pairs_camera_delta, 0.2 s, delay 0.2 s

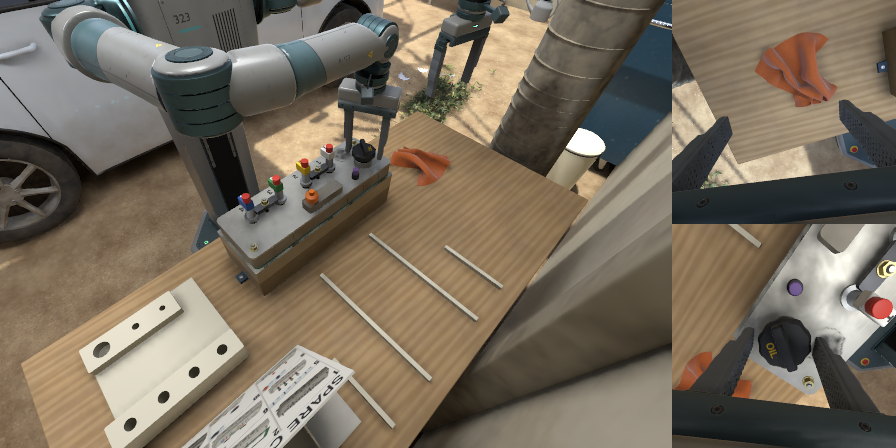R 71 -186 787, 0 60 80, -95 -25 19, 70. L 309 -383 861, -1 61 79, -83 43 -35, 128. Base. Camera 1482, 1 -61 -79

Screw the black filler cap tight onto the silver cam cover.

R: position x=+0 y=-1 z=+0 rotation rx=+0.4 ry=-16.4 rz=-21.0 | L: position x=+0 y=+0 z=+0 | base forward=+0 left=+0 turn_left=+0.0
